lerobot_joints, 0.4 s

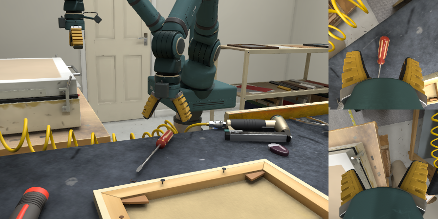R joints -30 47 5 72 -21 74 42, 564 99 227, 0 0 -100, 0 100 0, 87. L joints 42 22 -6 100 -16 45 13, 389 564 71, -1 -1 -100, -76 64 0, 76. Torso joints 104. Camera 702 1289 323, -37 -89 -28, -92 38 2
{"right_j1.pos": -30.3, "right_j2.pos": 46.6, "right_j3.pos": 5.2, "right_j4.pos": 72.2, "right_j5.pos": -21.1, "right_j6.pos": 74.1, "right_j7.pos": 42.4, "right_grip.pos": 100, "left_j1.pos": 41.5, "left_j2.pos": 22.4, "left_j3.pos": -6.2, "left_j4.pos": 99.6, "left_j5.pos": -15.9, "left_j6.pos": 44.8, "left_j7.pos": 12.9, "left_grip.pos": 87, "t1.pos": 104.2}

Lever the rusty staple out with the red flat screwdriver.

{"right_j1.pos": -30.3, "right_j2.pos": 46.7, "right_j3.pos": 5.2, "right_j4.pos": 72.1, "right_j5.pos": -21.1, "right_j6.pos": 74.1, "right_j7.pos": 42.4, "right_grip.pos": 100, "left_j1.pos": 39.1, "left_j2.pos": 15.4, "left_j3.pos": -6.0, "left_j4.pos": 96.7, "left_j5.pos": -15.4, "left_j6.pos": 54.8, "left_j7.pos": 12.7, "left_grip.pos": 100, "t1.pos": 104.2}
